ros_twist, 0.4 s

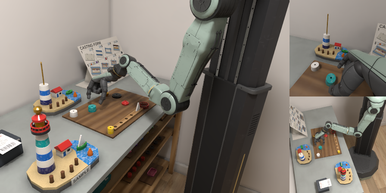R 274 -518 72, 38 13 -91, 34 -94 1, 44, tips 20 12 149, 20 100 150, 8 52 89, -14 49 80. Base. Camera 692 549 634, -51 -74 -43, -84 54 6

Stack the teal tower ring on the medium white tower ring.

twist: {linear: {x: 0.034, y: 0.012, z: -0.072}, angular: {x: 0.00, y: 0.00, z: 0.00}}
gripper: {position: 0.034}
thumb: {thumb_x: 0.000, thumb_y: 0.014, thumb_z: 0.000}
index: {index_x: 0.000, index_y: -0.017, index_z: 0.000}
middle: {middle_x: 0.000, middle_y: 0.000, middle_z: 0.000}
ring: {ring_x: 0.000, ring_y: 0.000, ring_z: 0.000}
cmd_vel: {linear: {x: 0.000, y: 0.000}, angular: {z: 0.000}}
